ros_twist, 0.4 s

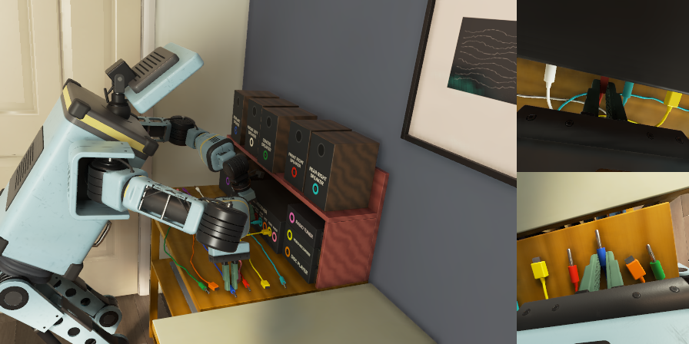R 396 -321 775, -1 -37 -93, -100 2 0, 11. L 597 20 820, 36 0 -93, 0 -100 0, 11. Base. Camera -68 -1401 1537, 41 85 -33, 91 -40 9

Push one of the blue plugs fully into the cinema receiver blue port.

right_twist: {linear: {x: 0.000, y: 0.000, z: 0.000}, angular: {x: 0.00, y: 0.00, z: 0.00}}
right_gripper: {position: 0.000}
left_twist: {linear: {x: 0.032, y: 0.005, z: 0.001}, angular: {x: 0.01, y: -0.05, z: 0.00}}
left_gripper: {position: 0.000}
cmd_vel: {linear: {x: 0.000, y: 0.000}, angular: {z: 0.000}}
